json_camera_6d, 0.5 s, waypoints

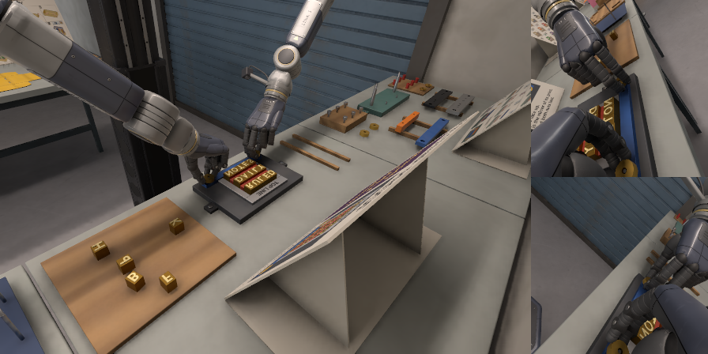R -136 -5 698, -2 75 66, 53 -55 65, 15, tips 14 32 124, 23 58 125, 7 64 127, -10 40 61, -21 39 55. L -25 -68 794, -8 85 52, 44 -44 78, 18, tips 17 -31 124, 23 -64 125, 6 -62 124, -10 -40 60, -21 -40 55. Base. Camera 1305, 5 -81 -59
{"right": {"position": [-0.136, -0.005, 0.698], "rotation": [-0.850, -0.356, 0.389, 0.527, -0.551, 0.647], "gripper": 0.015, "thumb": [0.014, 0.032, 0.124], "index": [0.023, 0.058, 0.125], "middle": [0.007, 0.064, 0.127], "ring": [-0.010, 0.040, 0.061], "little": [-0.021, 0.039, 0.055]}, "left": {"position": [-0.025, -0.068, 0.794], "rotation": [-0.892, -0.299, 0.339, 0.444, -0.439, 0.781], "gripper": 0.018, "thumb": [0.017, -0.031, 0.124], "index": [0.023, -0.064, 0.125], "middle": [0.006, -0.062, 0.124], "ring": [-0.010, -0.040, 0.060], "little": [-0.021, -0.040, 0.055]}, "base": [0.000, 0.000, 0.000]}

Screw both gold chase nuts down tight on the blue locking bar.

{"right": {"position": [-0.135, -0.005, 0.698], "rotation": [-0.387, -0.571, 0.724, 0.922, -0.262, 0.286], "gripper": 0.000, "thumb": [0.016, 0.041, 0.122], "index": [0.023, 0.055, 0.123], "middle": [0.006, 0.053, 0.122], "ring": [-0.010, 0.041, 0.058], "little": [-0.021, 0.039, 0.053]}, "left": {"position": [-0.025, -0.067, 0.794], "rotation": [-0.888, -0.306, 0.344, 0.451, -0.436, 0.779], "gripper": 0.003, "thumb": [0.016, -0.036, 0.123], "index": [0.023, -0.060, 0.124], "middle": [0.006, -0.062, 0.124], "ring": [-0.010, -0.041, 0.057], "little": [-0.021, -0.041, 0.052]}, "base": [0.000, 0.000, 0.000]}
